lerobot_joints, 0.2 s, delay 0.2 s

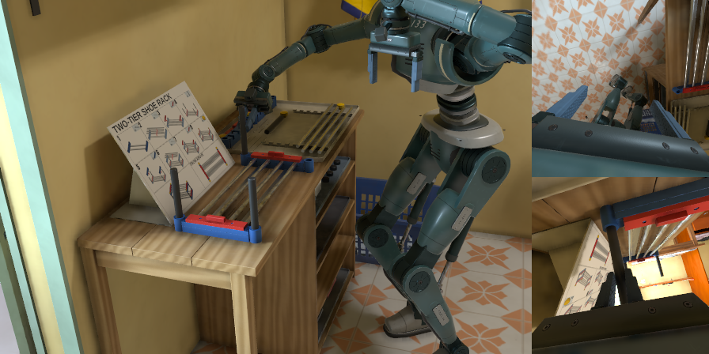R joints 61 56 -77 93 111 -25 -44, 572 -176 131, 52 69 -50, -80 60 0, 17. L joints 144 70 -112 127 -58 103 -94, 299 279 352, -1 0 -100, 48 -88 0, 110. Torso joints 382. Base. Camera 962 1593 784, -22 -88 -42, -96 27 -5
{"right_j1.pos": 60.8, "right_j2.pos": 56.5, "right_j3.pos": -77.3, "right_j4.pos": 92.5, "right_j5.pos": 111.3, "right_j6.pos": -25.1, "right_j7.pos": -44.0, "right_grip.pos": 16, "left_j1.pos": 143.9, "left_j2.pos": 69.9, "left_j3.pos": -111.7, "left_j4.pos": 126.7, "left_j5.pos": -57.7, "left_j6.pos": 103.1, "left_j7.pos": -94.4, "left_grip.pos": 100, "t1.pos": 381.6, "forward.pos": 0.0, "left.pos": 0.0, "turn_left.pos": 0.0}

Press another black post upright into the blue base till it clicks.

{"right_j1.pos": 59.7, "right_j2.pos": 56.1, "right_j3.pos": -76.8, "right_j4.pos": 91.9, "right_j5.pos": 111.7, "right_j6.pos": -24.9, "right_j7.pos": -45.2, "right_grip.pos": 8, "left_j1.pos": 143.9, "left_j2.pos": 69.9, "left_j3.pos": -111.7, "left_j4.pos": 126.7, "left_j5.pos": -57.7, "left_j6.pos": 103.1, "left_j7.pos": -94.4, "left_grip.pos": 100, "t1.pos": 381.6, "forward.pos": 0.0, "left.pos": 0.0, "turn_left.pos": 0.0}
